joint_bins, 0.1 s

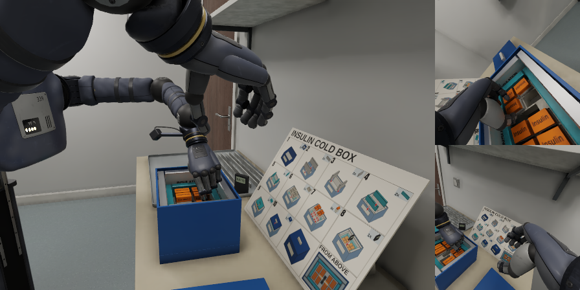R joints 93 35 -44 34 100 -89 -29, 685 -309 370, -5 47 -88, 78 57 26, 44, tips 15 17 124, 21 76 125, 4 76 125, -13 76 121, -27 79 109. L joints 92 18 -100 80 88 -42 -8, 607 -43 112, 16 5 -99, -36 93 -1, 18, tips 15 -24 124, 15 -70 125, 6 -44 70, -10 -41 61, -22 -40 55. Torso joints 710. Base. Camera 723 -671 435, -12 95 -27, 99 13 2

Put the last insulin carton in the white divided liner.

126 129 128 131 128 129 129 115 128 128 128 128 128 128 128 128 128 128 128 128 128 128 128 132 130 128 131 128 126 133 59 128 128 128 128 128 128 128 128 128 128 128 128 129 129 129 130 128 128 128
